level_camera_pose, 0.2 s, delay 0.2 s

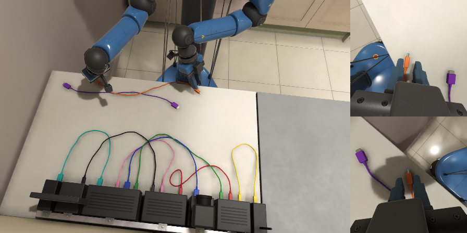R -301 833 548, -29 91 30, 71 0 70, 21. L 118 832 521, 32 90 -29, -67 0 -74, 21. Base. Camera 888, 3 91 41, 100 -3 0
R425708387471591530571500570021 L529708380532590471433500426021 B500500500

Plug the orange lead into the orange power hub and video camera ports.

R425716387470591530570500571021 L530716380531591471434499425021
